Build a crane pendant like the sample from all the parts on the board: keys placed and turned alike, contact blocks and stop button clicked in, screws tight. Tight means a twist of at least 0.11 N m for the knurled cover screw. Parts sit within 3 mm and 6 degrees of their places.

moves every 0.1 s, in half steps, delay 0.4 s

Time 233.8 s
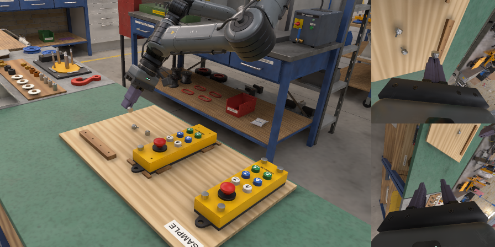C527 R469587582456574448499442418038e570557631 L456606488451584478444450433002e538534438

R494482487534450564500 L495470590578456493500e539546556
R494482487535452563500 L497472591579456488500e539544565
R494480487537454564500 L497470591579458484500e530534559
R493480489538456566500 L497468591578460479500e522528562
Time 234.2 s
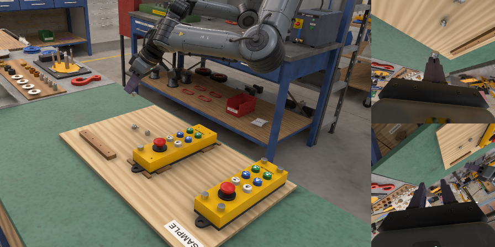C527 R468583579450564442556473421038e572555638 L455600509448585511478498403002e548544444

R494482487539458567500 L496466589578464474500e520528572
R495482488542460567500 L497466591578466470500e519526578
R492484486540464563500 L498468590578470467500
R482494480532474549500 L496468586574474465500
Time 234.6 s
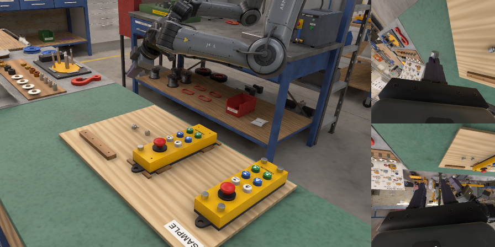C527 R466579576442554439581527448038e575553645 L454593529447574542513556418002e556553458

R474506473520484533500 L494472578564480466500
R470512468509492517500 L487488557537490480500
R473516470 L485506537513496494500
R485510482 L490508517
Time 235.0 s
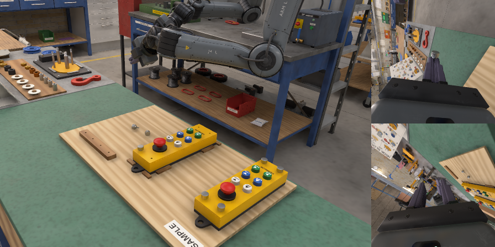C527 R464576573437544436566574486038e576550650 L453586549449553568546584470002e559559475

R496504495 L498504503500500500500
hold
hold
hold
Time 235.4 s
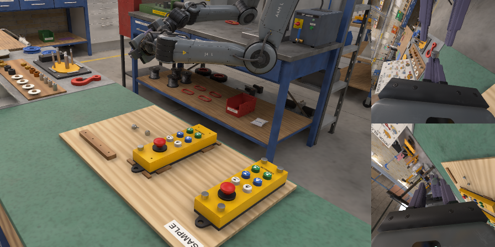C527 R458578566436541435558581494038e571552645 L450584561450541576558581494002e558559487

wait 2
R492510493
R483520485
R481516482
R484510484500500500462
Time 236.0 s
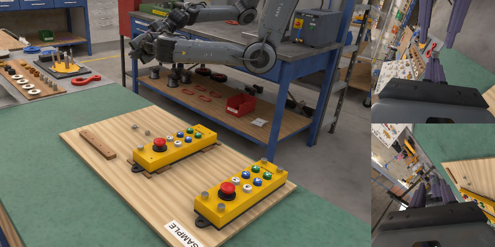C527 R458579566436541435558581494038e571552645 L451584561450542576558581494002e558559487

R491506492
hold
hold
hold
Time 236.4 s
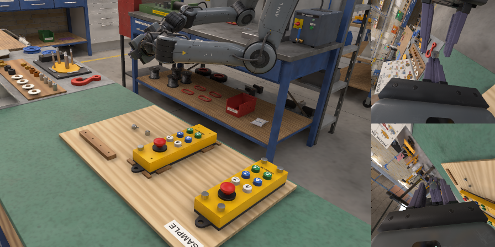C527 R455582563436541435558581494038e568552642 L450584560450542576558581494002e558559487

hold
R500500500 L500500500500500500516
hold
hold
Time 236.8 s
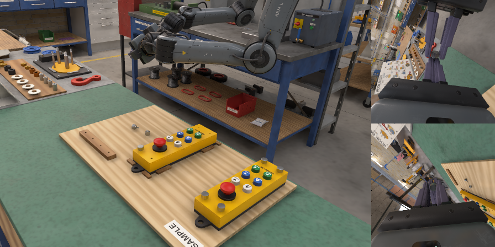C527 R454582563436541435558581494017e567553641 L451584561450542576558581494002e558559487

hold
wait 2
R502498501 L502498497
R512492512 L513488482
R521492524504502500500 L522488462495500497500
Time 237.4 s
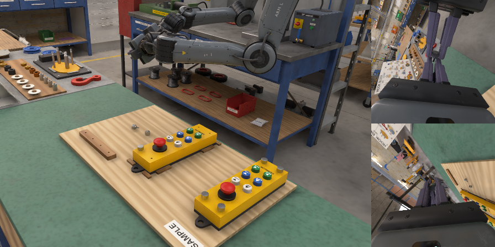C527 R454582563436541435558581494017e567553641 L451584561450542576558581494016e558559487

R516518535525508494500e515498514 L517528443468494491500
R505544547548516486500 L505570429440488483500
R501558557561520483500 L497586422427484482500
R503564567567522481500 L498584420425482486500e474490457
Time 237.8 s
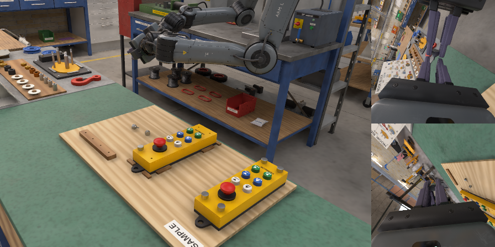C527 R455581564436541435558581494017e568552642 L452583559450541576558581494018e559560486

R507568571558518476500 L502566434438486491500e470486448
R509568568543514474500 L501544452457490498500
R508554553527508479500 L500522477478494501500
R508538537514502485500 L502508492
